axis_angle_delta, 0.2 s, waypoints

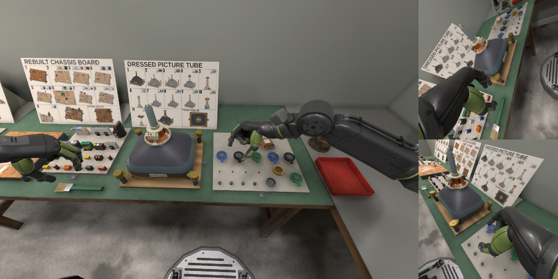R 414 -74 142, -25 44 -86, 87 50 0, 32, tips 15 14 124, 15 79 125, 6 43 74, -10 40 66, -21 39 59. L 304 389 169, 1 1 -100, -70 71 0, 41, tips 15 -19 124, 24 -75 125, 7 -75 125, -10 -40 66, -22 -40 59. Base. Head 2 47. Camera 100 4 524, 68 2 -73, 3 -100 0

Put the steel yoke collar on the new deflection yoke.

right position: -1.3 -5.0 -1.8; rotation: -0.06 0.00 1.00 9.0; gripper: 3.2; thumb: 0.0 0.0 0.0; index: 0.0 0.0 0.0; ring: 0.0 0.0 0.0; little: 0.0 0.0 0.0
left position: 0.0 0.0 0.0; thumb: 0.0 0.0 0.0; index: 0.0 0.0 0.0; middle: 0.0 0.0 0.0; ring: 0.0 0.0 0.0; little: 0.0 0.0 0.0
base: 0.0 0.0 0.0
